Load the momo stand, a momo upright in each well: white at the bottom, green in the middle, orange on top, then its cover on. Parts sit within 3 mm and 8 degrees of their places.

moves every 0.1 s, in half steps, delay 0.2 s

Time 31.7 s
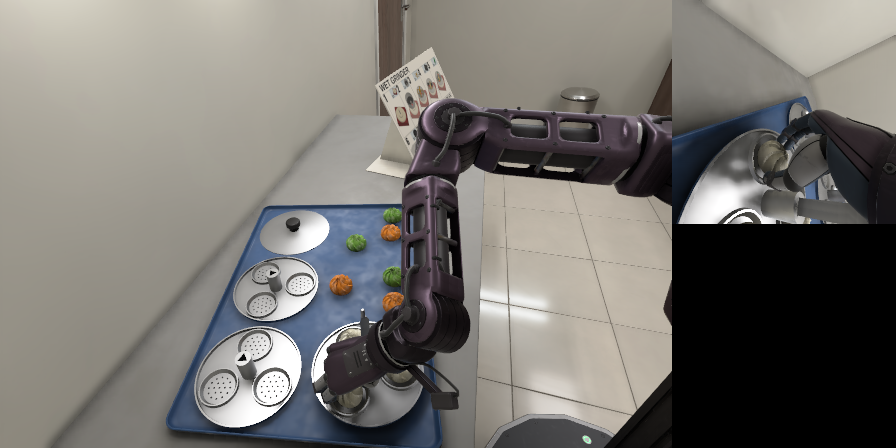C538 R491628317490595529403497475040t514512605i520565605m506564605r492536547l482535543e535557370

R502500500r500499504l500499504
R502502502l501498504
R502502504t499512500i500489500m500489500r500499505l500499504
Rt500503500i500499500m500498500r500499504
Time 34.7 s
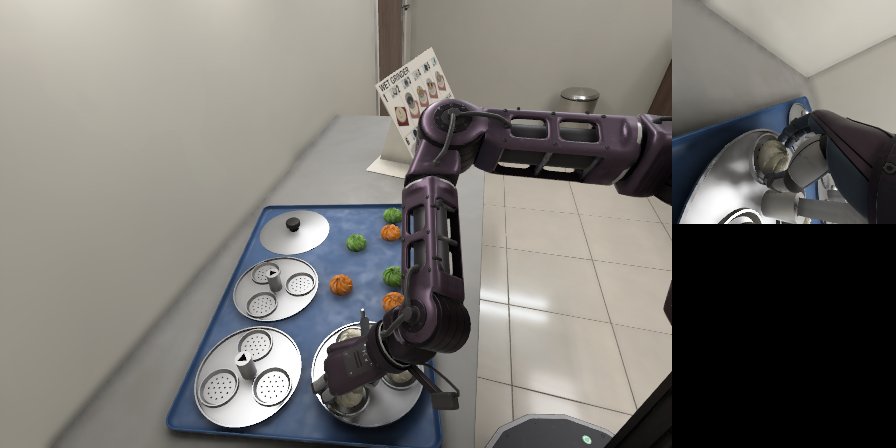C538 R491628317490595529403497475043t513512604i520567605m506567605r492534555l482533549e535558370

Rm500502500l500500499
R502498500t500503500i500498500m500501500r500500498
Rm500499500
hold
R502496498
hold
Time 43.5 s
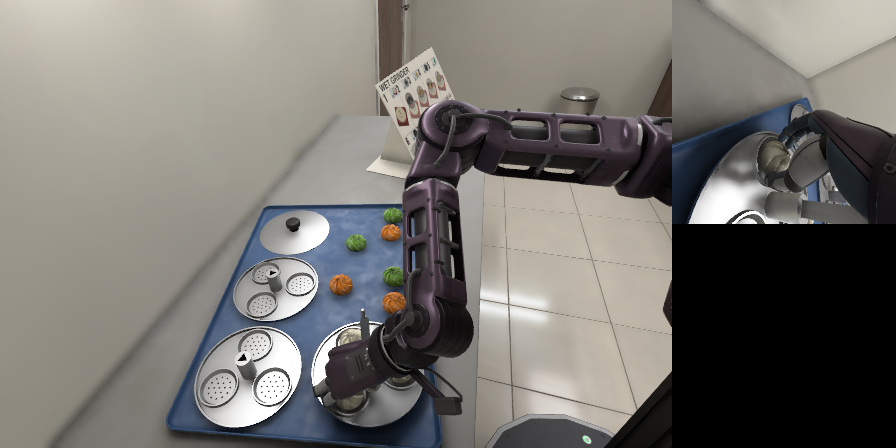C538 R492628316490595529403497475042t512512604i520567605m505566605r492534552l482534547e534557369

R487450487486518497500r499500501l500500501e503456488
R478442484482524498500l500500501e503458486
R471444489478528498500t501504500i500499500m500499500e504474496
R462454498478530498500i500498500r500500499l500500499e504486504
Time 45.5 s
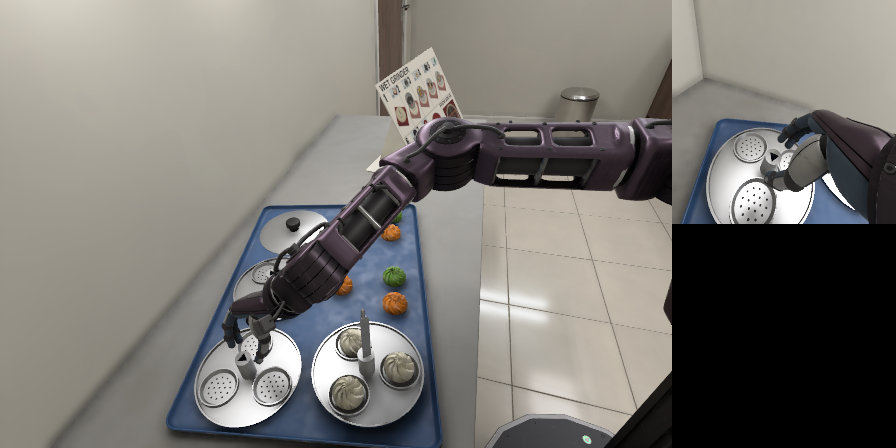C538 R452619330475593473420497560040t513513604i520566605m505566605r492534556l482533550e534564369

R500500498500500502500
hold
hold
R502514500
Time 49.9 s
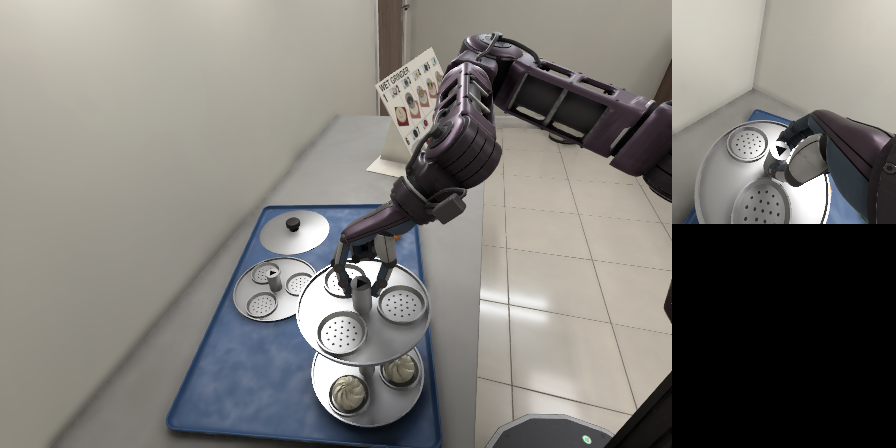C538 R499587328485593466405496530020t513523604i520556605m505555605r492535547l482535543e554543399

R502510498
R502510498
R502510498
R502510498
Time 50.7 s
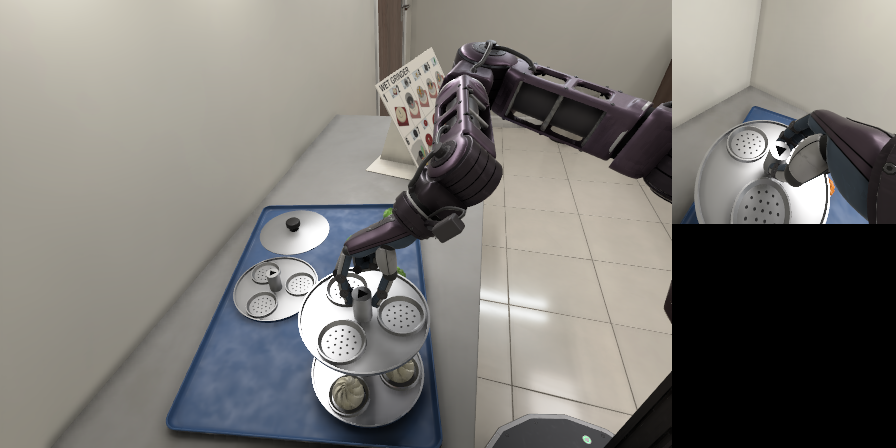C538 R499592328484593466405495532020t513523604i520556605m505555605r492535547l482535543e553546399

hold
R502500498
hold
hold
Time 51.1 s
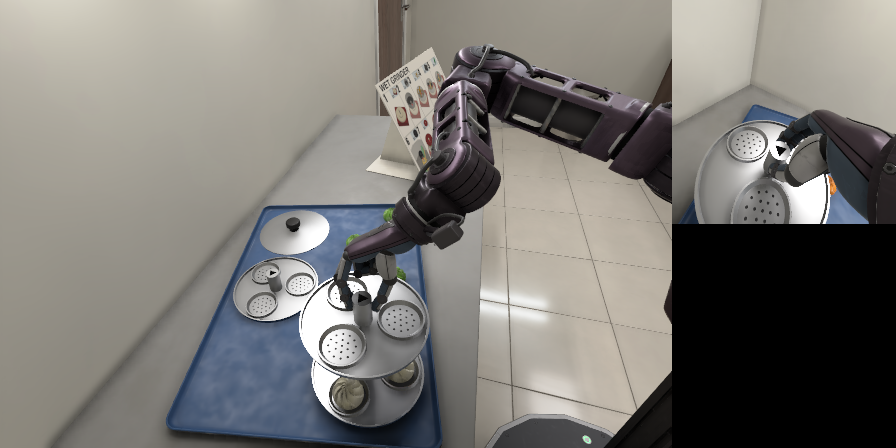C538 R499594328484593466405495532020t513523604i520556605m505555605r492535547l482535543e553547399

R502500498
R502508498
R502522498
R502544498e494518497
R502560498
R502568498
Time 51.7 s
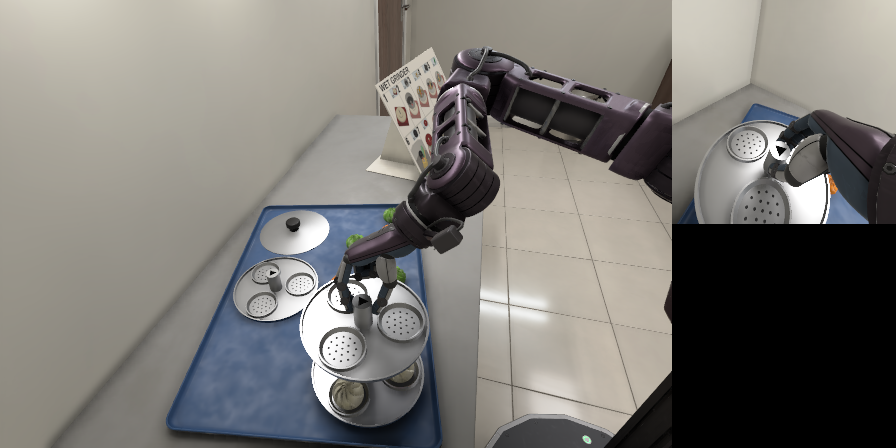C538 R499596328484593466405495532020t513523604i520556605m505555605r492535547l482535543e552548399

R502566498
R502550498t503511498i499492498m500496499r499501499
R504532498t502508498i499494498m500497499
R504516498t501503500i500498500m500499500r500501500
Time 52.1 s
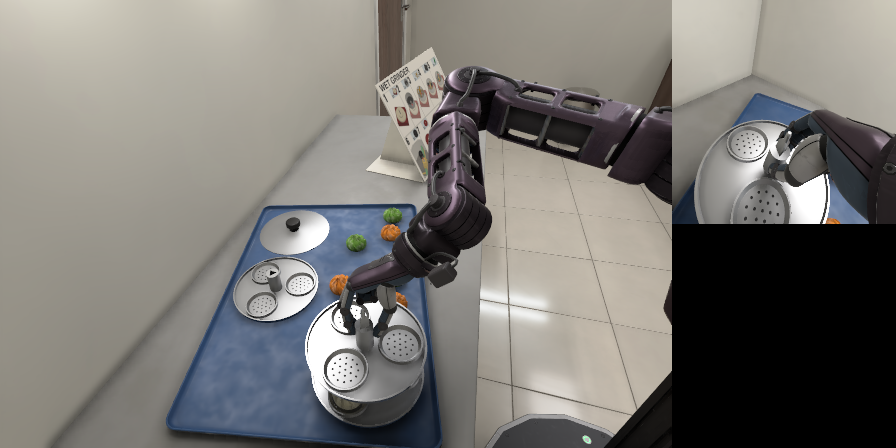C538 R499609328484593466405496532020t513523604i520556605m505555605r492535547l482535543e550556398

Rt499499500i500501500m500501500r501499501
R502500498t499497500i500503500m500503500
Rt500495500i500505500m500505500
Rt500493500i499507500m500508500r500499502l500499503
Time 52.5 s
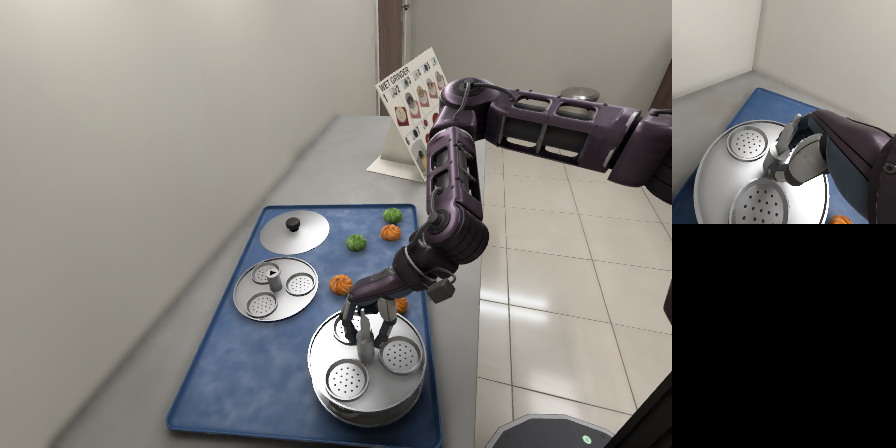C538 R500614328484593466405495532022t513522605i521557606m505555605r492535547l482535543e550559398

Rt500495500i499505500r499499505
Rl500498505
Rl500500503
R502492498r500500502
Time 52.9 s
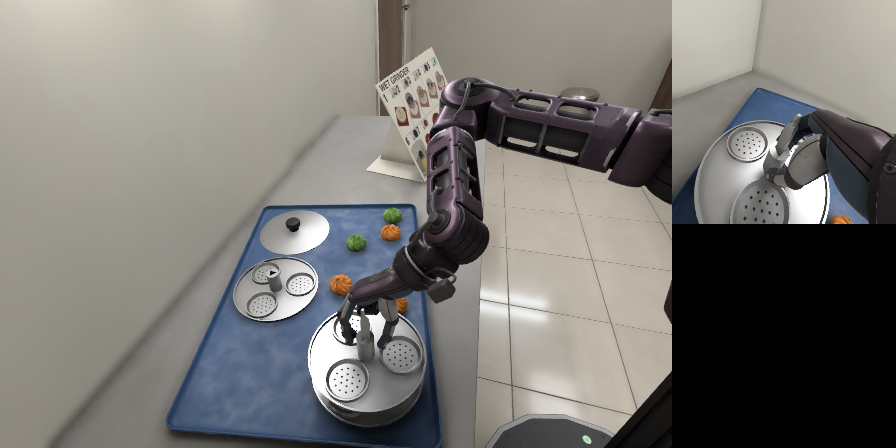C538 R500614328484593466405495532034t513516605i520564606m505562605r492534550l482534545e550559398

R502484500t500496500i500503500m500504500r500500502l500500501
R503484512502498500500t500490500i500509500m500510500l500500501
R507488527504494498500r500500502e522480520
R513490551508490497500l501500501e540482538
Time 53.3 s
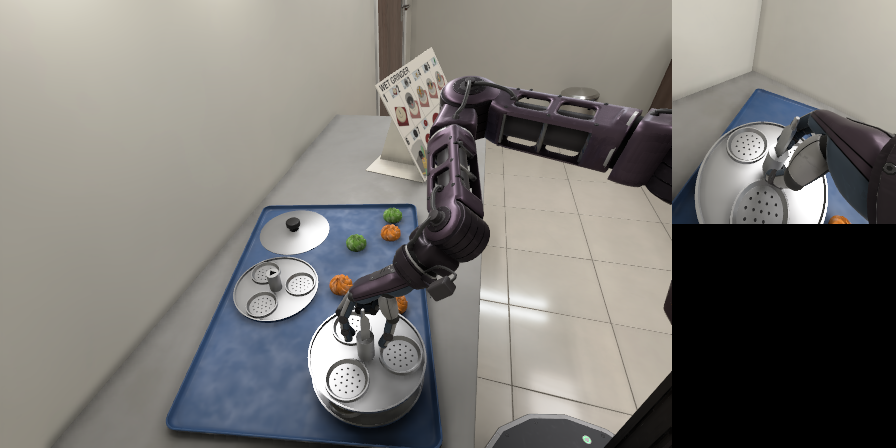C538 R500612328484593466405495532037t512515605i520565605m505564605r492534553l481534548e550558398

R519488573512488497500e557486553
R523492592516482496500i500501500e574490561
R524494602520478496500
R524498606522476496500l500499501
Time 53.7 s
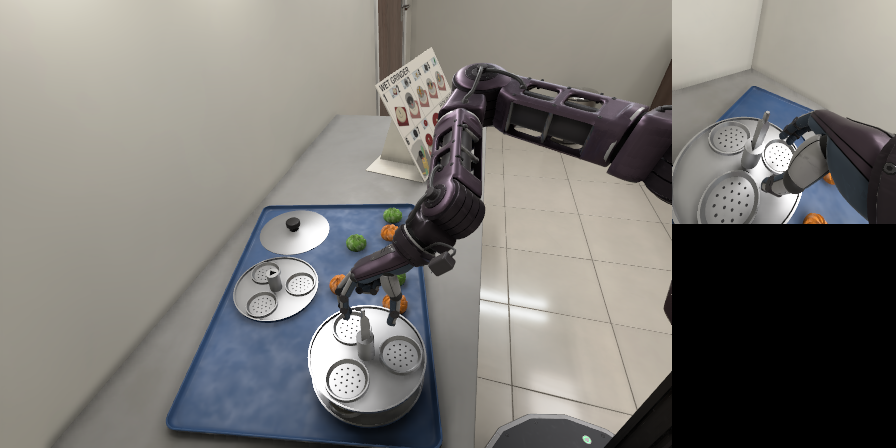C538 R502610338488595470403495526055t512506605i520573606m505573605r492534555l482533549e557555406

R526502606524474496500
R526506606526472497500
R526510606526470499500
R524512606526470499500
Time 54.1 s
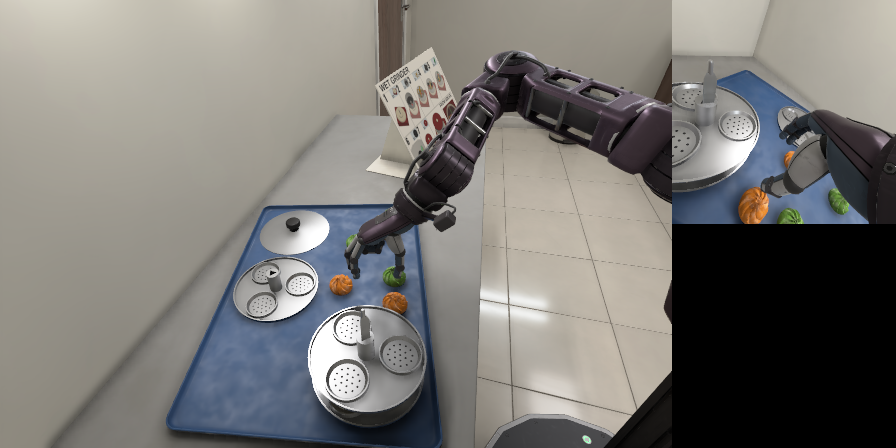C538 R507610360494598483400496509056t512505605i520573606m505574605r492534555l482533550e575555418

R526516606526470501500
R526518604526470503500
R526522604526470503500
R526524606527472505500
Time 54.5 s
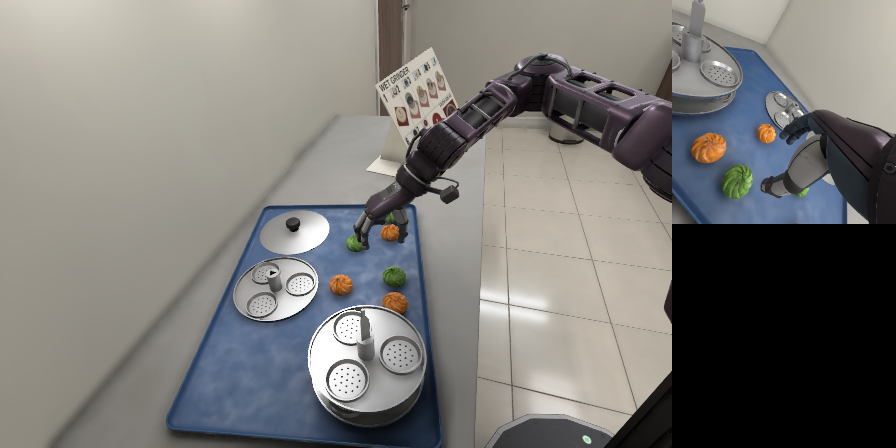C538 R512613383496600499401496487056t512505605i520573606m505574605r492534555l482532550e592559424

R526524604525472508500
R526526606523474508500
R526528602521476506500
R523526592519480506500
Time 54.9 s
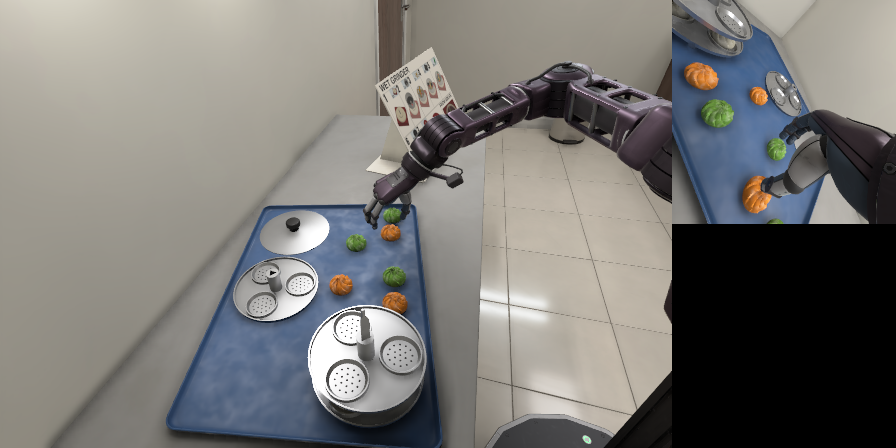C538 R517617406490598515406496467056t512505605i520573606m505574605r492534555l482532550e606565426

R520522578515484507500
R513516555511490505500
R507512533
R503506514502498500500
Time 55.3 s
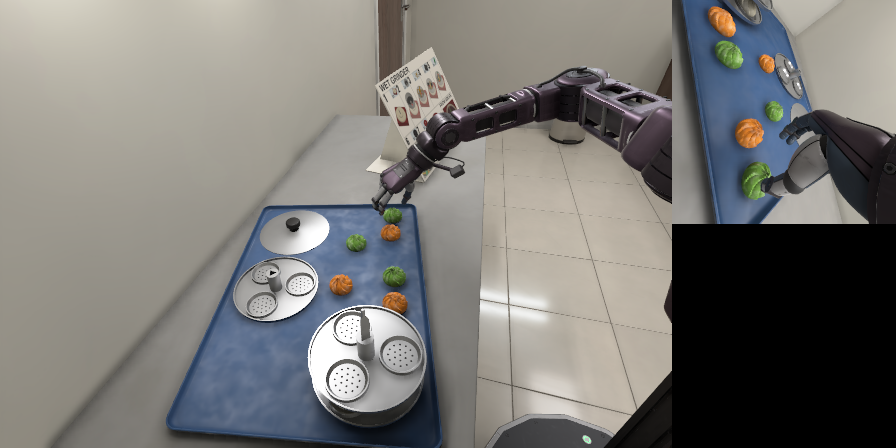C538 R522623425483595525412496453056t512505605i520573606m505574605r492534555l482532550e614568425

hold
hold
hold
hold
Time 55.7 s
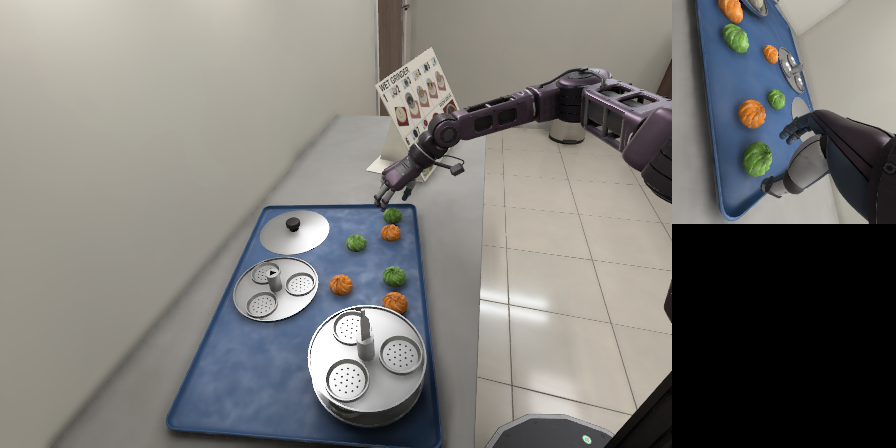C538 R523625430481595526413496451056t512505605i520573606m505574605r492534555l482532550e614568425

hold
R498500496
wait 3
R500514498
R500532498
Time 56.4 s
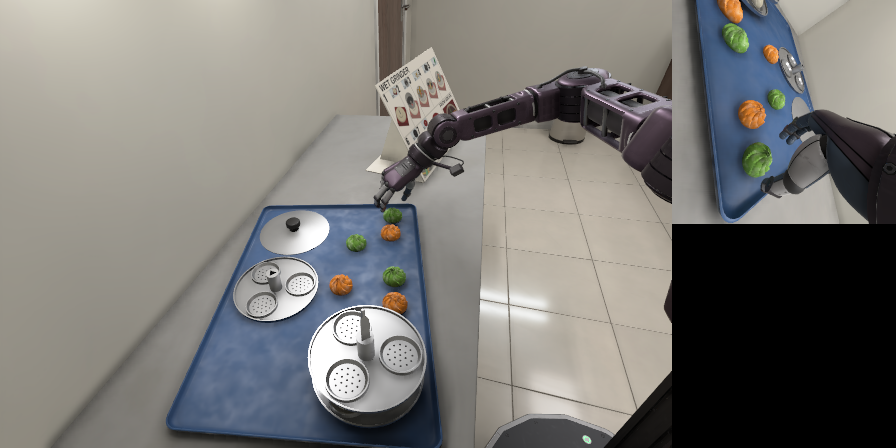C538 R523625430481595526413496451056t512505605i520573606m505574605r492534555l482532550e614568425

R500540498
R500538498t500505500i500495500m500494501
R502526498t500511500i500489500m500488501
Rt500511500i500489500m500488500
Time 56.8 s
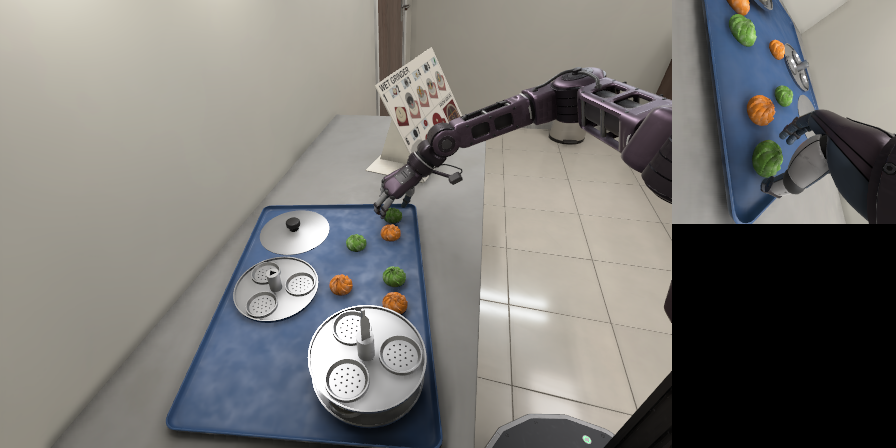C538 R523632430482595526413497451054t512506605i520573606m505573605r492534555l482532550e612567426

Rt500511500i500488500m500487500
R500500498t500502499i500499499m500499499
Rt501507499i500499499m500499499r500500498l500501498
Rt501510498i499499499m500499498l501500498
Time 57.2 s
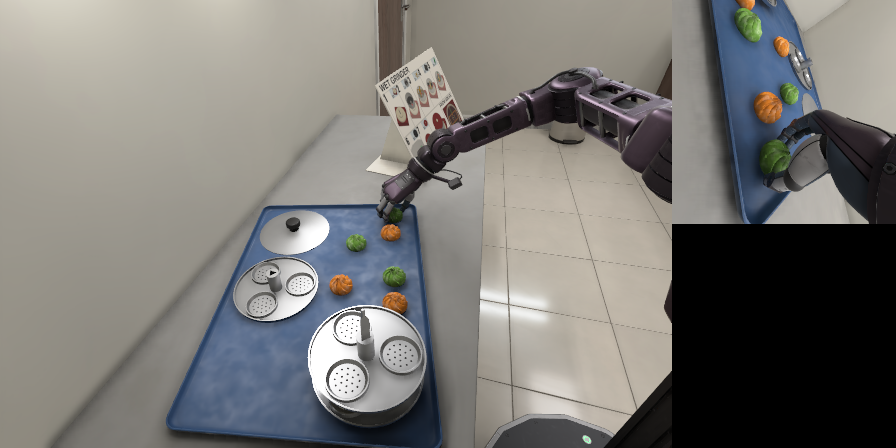C538 R523633430481595526413496451040t512511605i520564606m505563606r492534555l482532550e611567426

Rt501511499i499496500m500496499r500500497
R500492496i499494500m500495499l501500498
R500482496m500494499r500500498
R499468490i500494499r500500498l500500498
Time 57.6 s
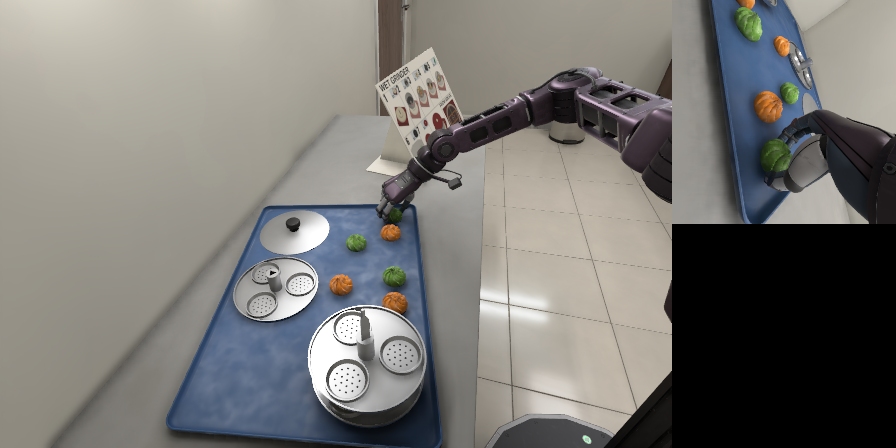C538 R523633430482595526413497451038t513514604i520565606m505564605r492534553l483533548e611567426

R498452476r500500498l500500498
R496442454500496500500
R493440428500492500500r500500498l500501498
R493446408500486500500
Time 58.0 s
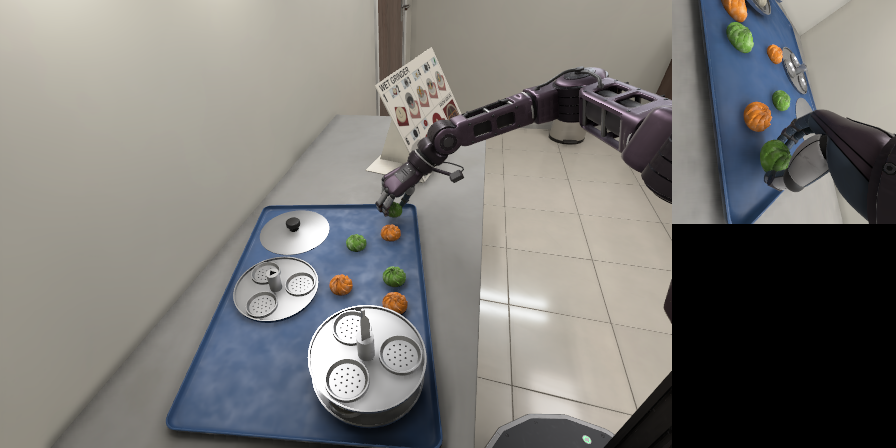C538 R522624426481595526413496450037t513514604i520563605m506562605r492533551l482533546e614567425

R496456396500482500500
R497466390500478500500i500497500m500497499r500501498l500501499
R499472388500476500500
R499478386500474500500t500510498i500495499m500495499l500501499
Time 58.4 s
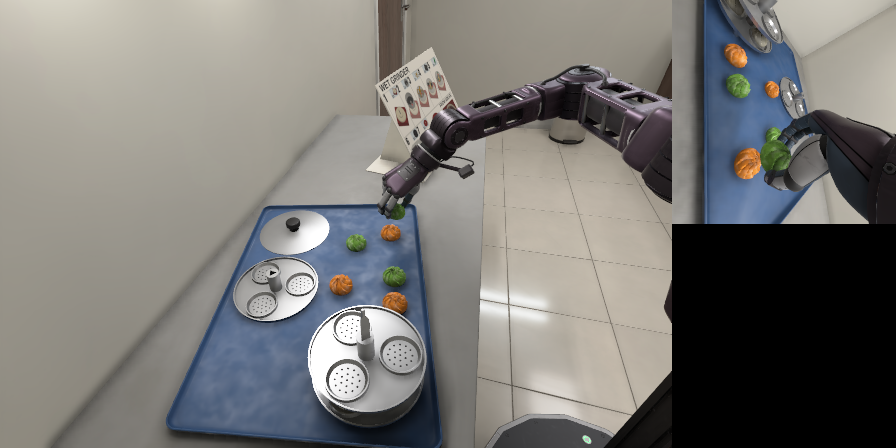C538 R521616409479595525418497442036t513514604i520563605m506562605r492533549l482534544e613567426

R499484386500472498500
R499488384500472498500
R497490384498472500500m499495499r500501499
R495494386498474500500
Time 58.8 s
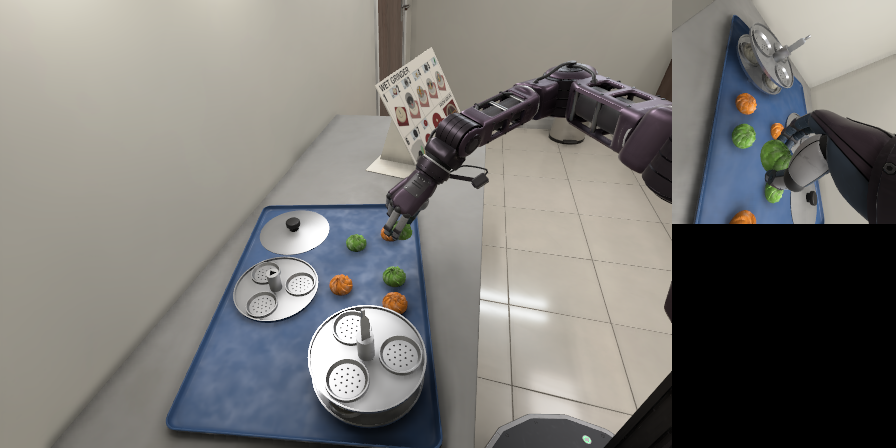C538 R521611382474595520432497426035t512515604i520563605m506562605r492534548l482535543e603564426

R493498386500474500500e418472482
R489498385500474500500e405466473
R485498385500476500500e402470467
R483504387498478500500e401482457
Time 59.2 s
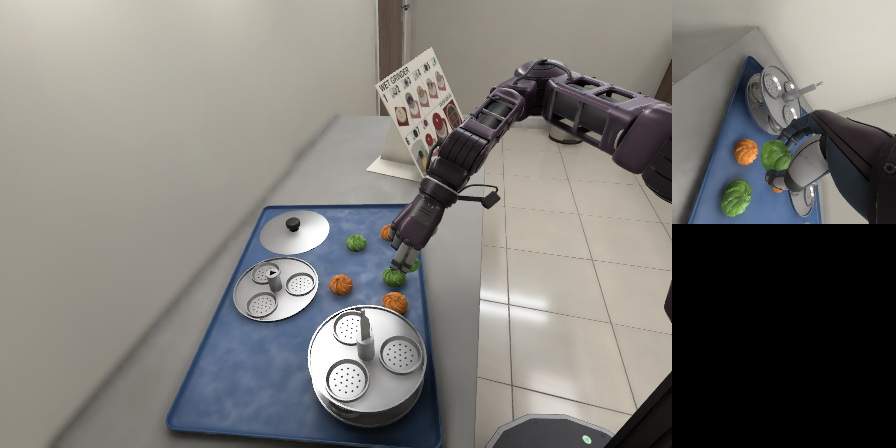C538 R520611362471595516445497416034t512515604i520562605m505561605r492535547l482535543e591561424

R479506385498480500500t501507499i499496500m500497499r499501500
R478506396498484500500t501508499i499495500m500496499
R479506408t501509499
R483506429
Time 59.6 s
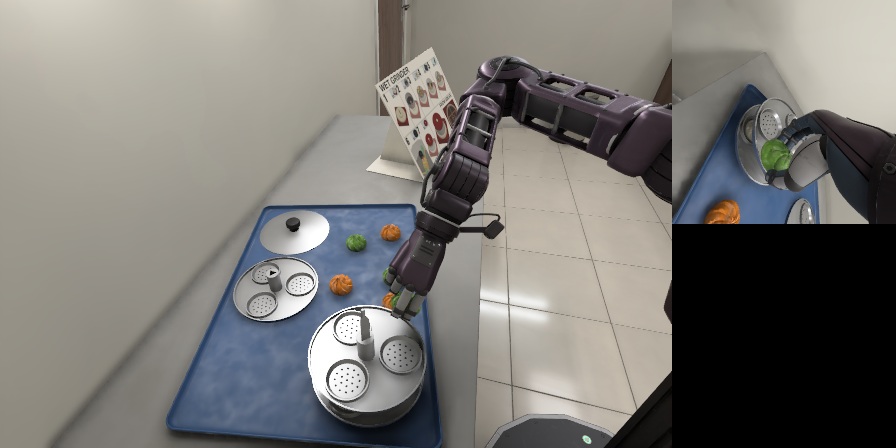C538 R515611339470595511459497409034t512515604i520563605m505561605r492536547l482535543e570556415

R488506455
R494504476t501507499m500497499
R499502490t501506499i499496499
Rr500500501l500500501
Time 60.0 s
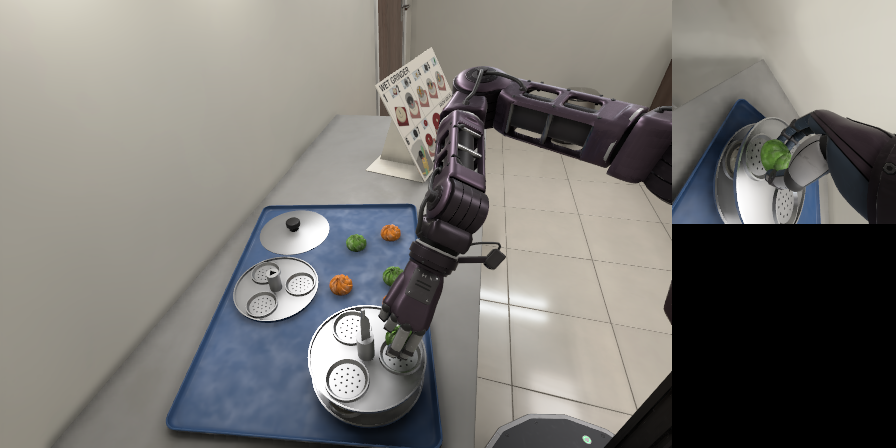C538 R512613326470595510460497408034t512515604i520563606m505561605r491536547l482535543e556557404

hold
Rm500498500
hold
hold
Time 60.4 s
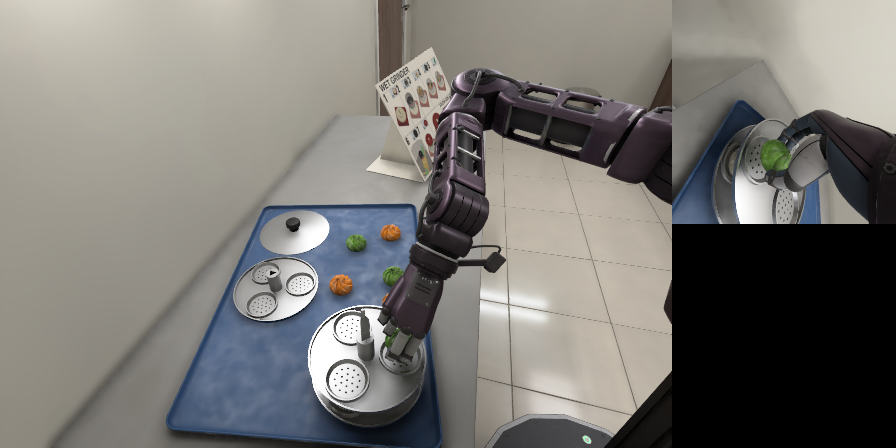C538 R512613325469595509460496408034t513515604i520562605m505561605r491536548l481535544e555557404

hold
R502498500
hold
hold
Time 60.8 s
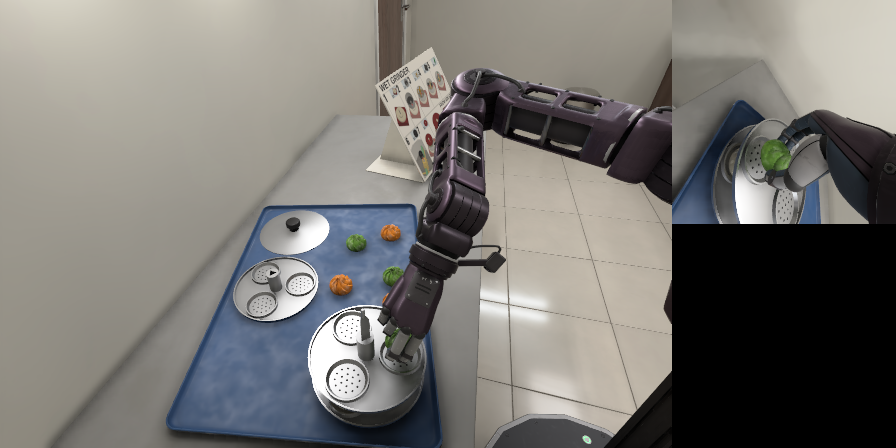C538 R512613326469595509460496408034t513515604i520563605m505561606r491536548l481535544e556557404

R502500498
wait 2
R502506498
R502514496
R502518496
R500516496t500505500i500497500r500500501
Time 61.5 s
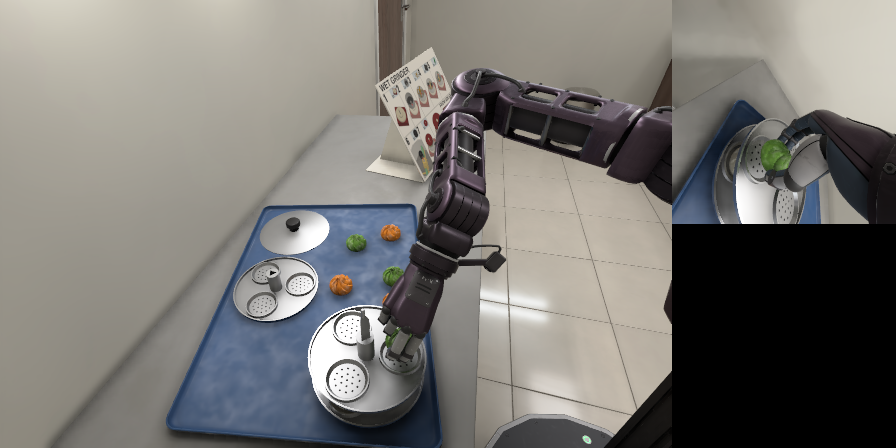C538 R512614326469595509460496408035t513515604i520563605m505561606r491536548l481535544e556558404

R502512498t500502500i500499500m500499500r500500501
Rt500499500i500501500m500501500r500500499
R502500498t500497500i500503500m500503500r500500499
Rt500497500i500504500m500504500
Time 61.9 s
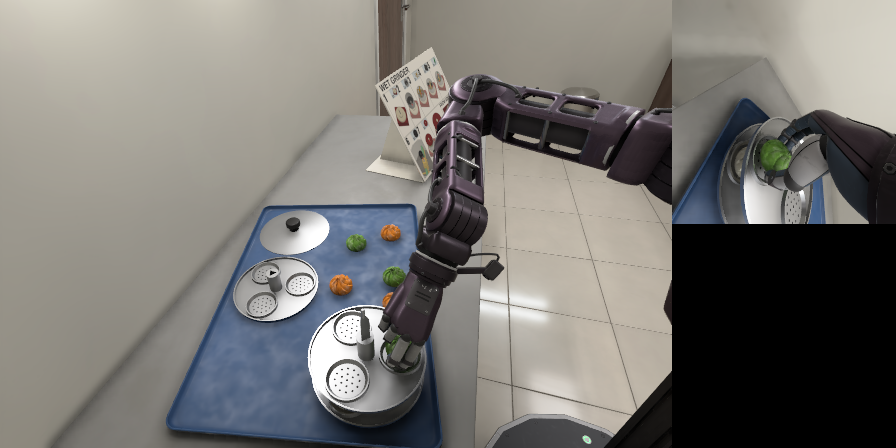C538 R512617325469595509460496408036t513514604i520563606m505561606r491536549l481535544e555560404

hold
Rt500499500m500504500r500500501l500499502
Rr500497503
R502500498r500497504l501498504
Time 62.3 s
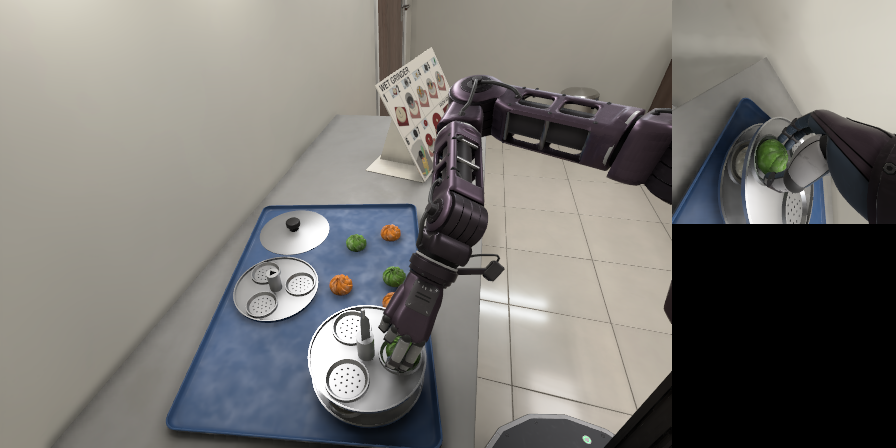C538 R512617325469595509460496408042t512511604i520567605m505565606r491536548l481535544e555560404

R506500497
R508500497t500512500i500488500m500488500r500500505l501499504
Rt500505500i500498500m500497499r500501503l500500502
R504500498r500501501l500501500
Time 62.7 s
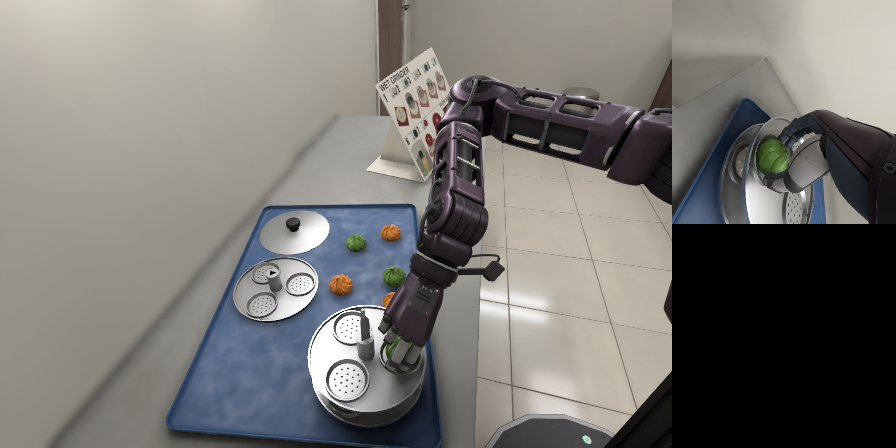C538 R512617325469595509460496408044t512511604i520567605m505568606r491533552l482533548e555560404

Rt502503499m500503499r500501498
Rt502505499i499496499m500498499l501500498
Rm500497500
R502498498
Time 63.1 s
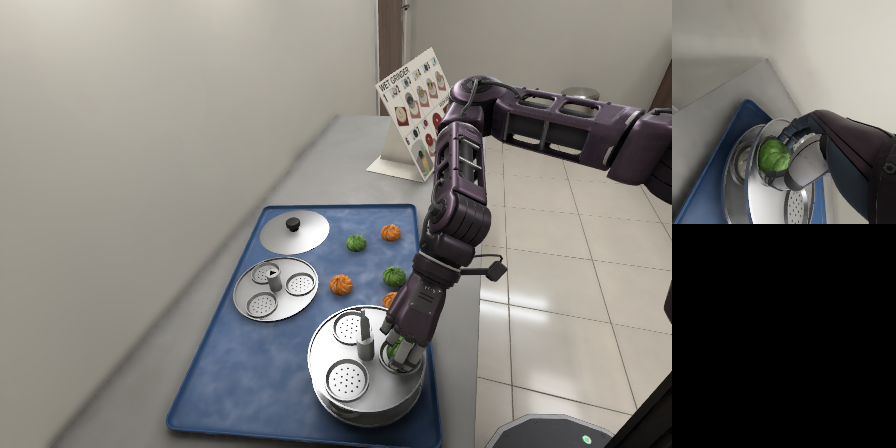C538 R513617325469595509460496408039t512514605i520567606m505565605r491534554l482533549e555560404

hold
hold
hold
R500498498
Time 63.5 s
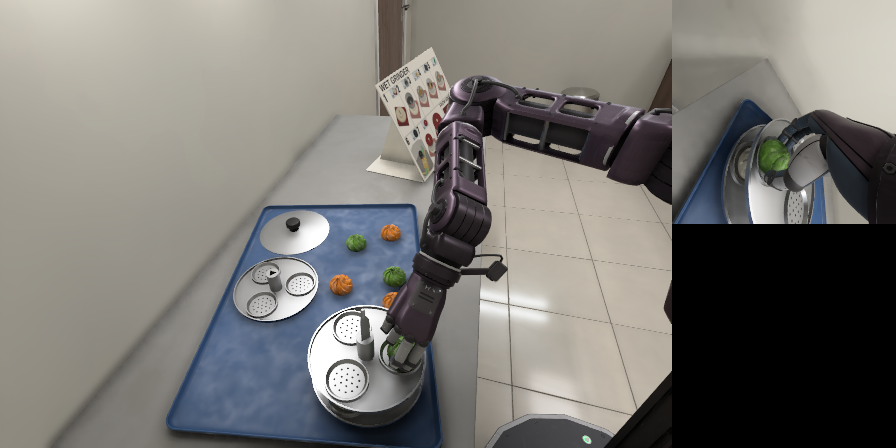C538 R513617325469595509460496408037t513514604i520565605m505563605r492534553l482533548e555560404

Rt499504500i500496500r500500499l500500499
hold
R502498498
hold
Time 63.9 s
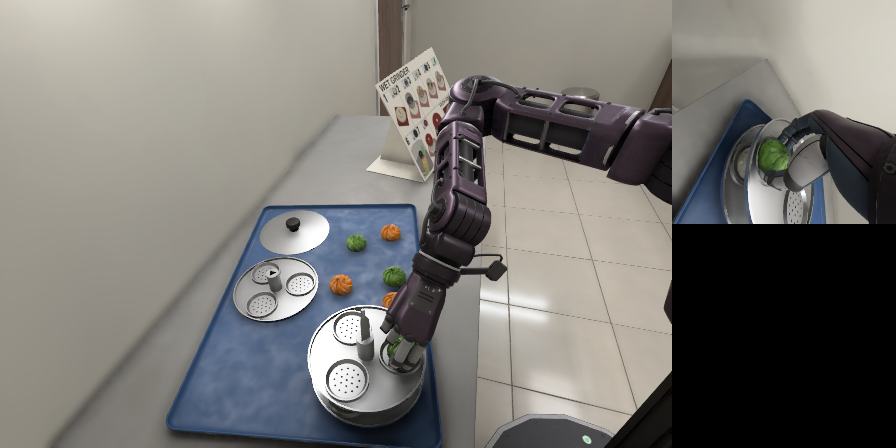C538 R513617325469595509460496408037t513514604i520565605m505563605r492534552l482533547e555560404

hold
hold
R500498500
hold
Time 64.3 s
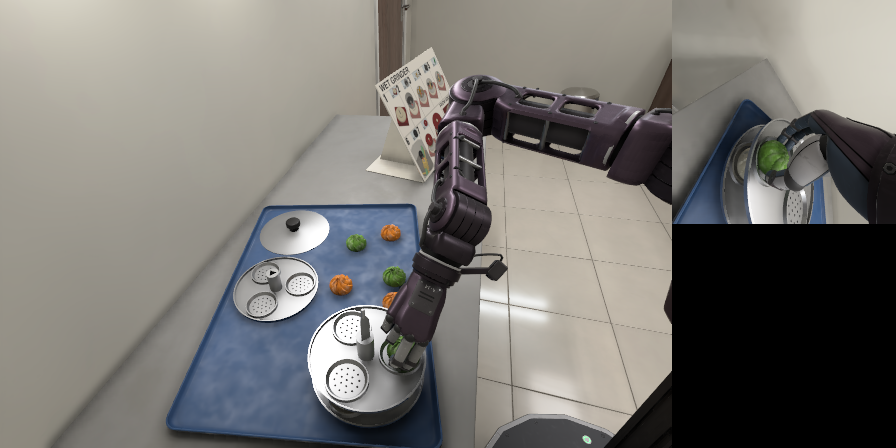C538 R513617325469595509460496408036t512515605i520564605m505562605r492534552l482533547e555560404

R498498500
R496498498
R496500498t501505500
Re498490496
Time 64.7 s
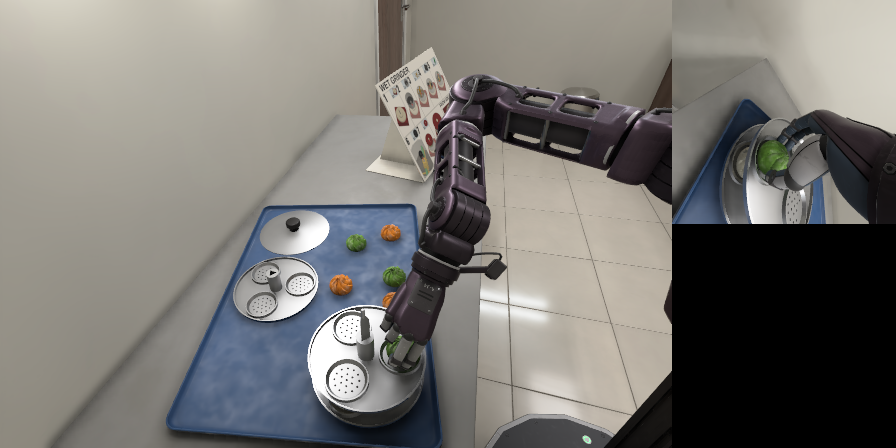C538 R513616325469595509460496408036t512515605i520564605m505562605r492534552l482533547e555560404

hold
hold
hold
hold
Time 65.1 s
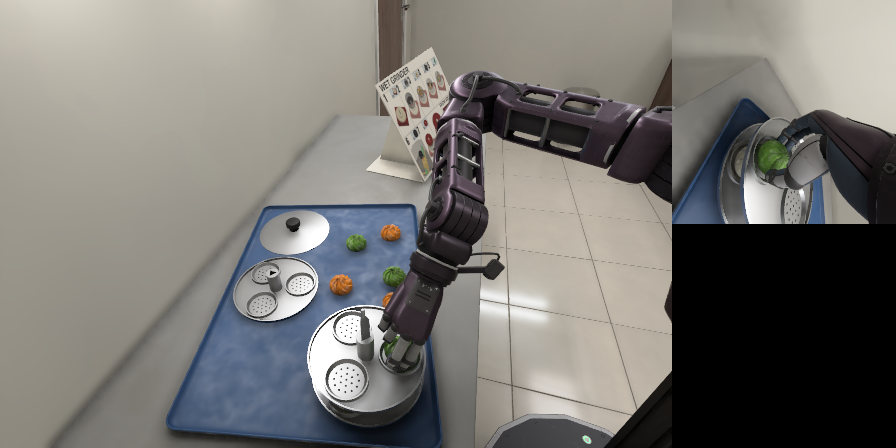C538 R512617325469595509460496408035t512516605i520564606m505562605r492534552l482533547e555558404

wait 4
Rt501503500m500499500
R500502498t500501500i500499500
Rt500499500i500501500m500501500
Rt500497500i500504500m500504500
